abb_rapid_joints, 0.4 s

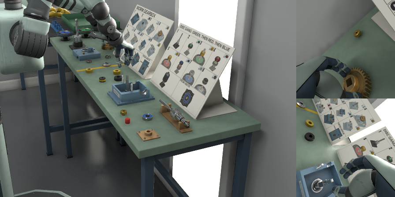R joints 160 -14 -12 134 -33 7 -21, 433 -147 155, -1 0 -100, 91 42 -1, 26, tips 13 20 105, 20 58 105, 5 59 105, -8 34 55. L joints 109 53 34 60 27 -6 -48, 597 541 30, 1 0 -100, -92 -39 -1, 44, tips 12 -10 105, 20 -67 105, 5 -68 105, -9 -34 55. Torso joints 754. Base. Camera -105 -1570 695, 38 83 -42, 91 -41 1
T_ROB_R: MoveAbsJ [160.2,-13.7,-12.3,134.5,-32.8,7.2,-20.7], vmax, fine, tool0;
T_ROB_R: g_MoveTo 25.9;
T_ROB_R: Set_thumb [12.8,20.1,104.5];
T_ROB_R: Set_index [19.6,58.5,105.1];
T_ROB_R: Set_middle [5.3,58.7,105.1];
T_ROB_R: Set_ring [-8.2,33.7,55.0];
T_ROB_L: MoveAbsJ [109.3,53.3,34.0,60.0,27.4,-6.0,-47.9], vmax, fine, tool0;
T_ROB_L: g_MoveTo 44.2;
T_ROB_L: Set_thumb [12.0,-10.5,104.6];
T_ROB_L: Set_index [20.4,-67.0,105.3];
T_ROB_L: Set_middle [5.1,-67.6,105.0];
T_ROB_L: Set_ring [-8.7,-33.9,55.2];
Set_torso [754.5];
Set_base [0.0,0.0,0.0];

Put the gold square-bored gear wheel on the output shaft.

T_ROB_R: MoveAbsJ [160.1,-13.8,-12.2,134.3,-32.7,7.2,-20.5], vmax, fine, tool0;
T_ROB_R: g_MoveTo 26.4;
T_ROB_R: Set_thumb [12.9,19.9,104.5];
T_ROB_R: Set_index [19.6,58.0,105.0];
T_ROB_R: Set_middle [5.3,58.1,105.1];
T_ROB_R: Set_ring [-8.2,34.3,54.8];
T_ROB_L: MoveAbsJ [108.9,53.1,34.0,59.5,27.3,-6.3,-47.8], vmax, fine, tool0;
T_ROB_L: g_MoveTo 16.4;
T_ROB_L: Set_thumb [12.1,-23.7,104.7];
T_ROB_L: Set_index [19.4,-50.9,105.4];
T_ROB_L: Set_middle [5.1,-52.0,105.1];
T_ROB_L: Set_ring [-8.7,-33.9,55.3];
Set_base [-0.2,0.2,0.0];
